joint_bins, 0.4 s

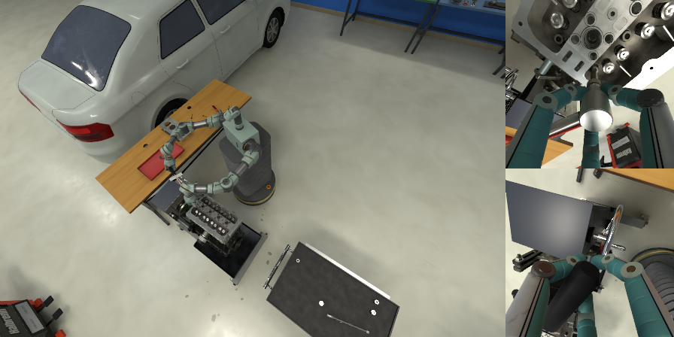R joints 89 33 -79 75 111 -104 -107, 656 -218 961, 26 6 -96, -96 0 -26, 5, tips 0 -14 148, 9 5 146, -6 -4 143. L joints 96 23 -88 60 122 -110 -19, 665 190 985, 15 1 -99, 3 100 2, 15, tips 0 23 145, 10 -5 145, -11 -3 146. Torso joints 322. Base. Camera 550 1016 2515, -25 -43 -87, -78 62 -9

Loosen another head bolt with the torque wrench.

131 144 120 170 132 127 173 9 128 130 127 128 128 128 125 132 131 129 129 131 129 130 123 114 48 128 128 128 129 128 129 129 128 127 128 128 128 128
